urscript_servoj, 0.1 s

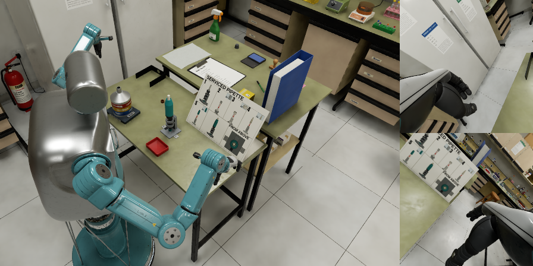R joints 50 32 -28 106 44 -89 14, 550 -198 207, 0 0 -100, 92 39 0, 96, tips 15 -12 123, 21 106 124, 4 106 125. L joints -32 55 80 94 30 -98 44, 157 777 255, 0 1 -100, 6 -100 -1, 22, tips 15 -29 124, 21 -65 125, 4 -65 125. Torso joints 311. Base. Camera 169 -858 1226, 25 65 -72, 95 -32 4
servoj([0.8760, 0.5564, -0.4884, 1.8468, 0.7608, -1.5582, 0.2439]) # right
rq_move(0) # right
set_thumb([0.015, -0.012, 0.123]) # right
set_index([0.021, 0.106, 0.124]) # right
set_middle([0.004, 0.106, 0.125]) # right
servoj([-0.5532, 0.9531, 1.3983, 1.6365, 0.5226, -1.7153, 0.7746]) # left
rq_move(197) # left
set_thumb([0.015, -0.029, 0.124]) # left
set_index([0.021, -0.065, 0.125]) # left
set_middle([0.004, -0.065, 0.125]) # left
set_torso([0.311])
set_base([0.000, 0.000, 0.0000])

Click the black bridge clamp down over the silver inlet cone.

servoj([-0.5458, 0.9774, 1.3810, 1.5808, 0.4871, -1.7078, 0.8133]) # left
rq_move(198) # left
set_index([0.021, -0.066, 0.125]) # left
set_middle([0.003, -0.065, 0.125]) # left
